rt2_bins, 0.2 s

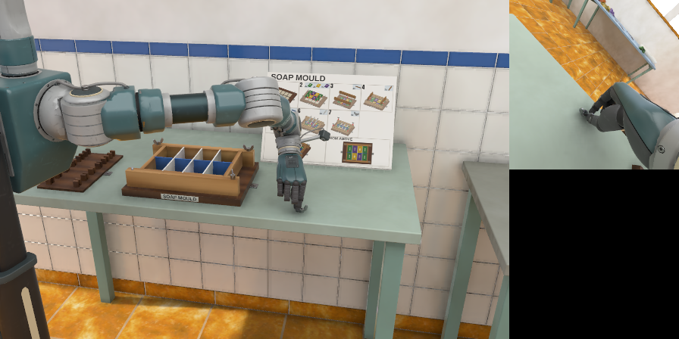R 472 -448 20, -8 -4 -100, -86 -51 9, 0, tips 15 40 124, 16 54 125, 6 43 74, -10 40 65, -21 40 59. Base. Camera -636 -881 669, 81 41 -42, 45 -89 -1

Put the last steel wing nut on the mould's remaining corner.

0 128 128 129 128 128 128 255 130 138 123 131 119 122 128 128 127 128 128 127 128 128 127 128 128 128
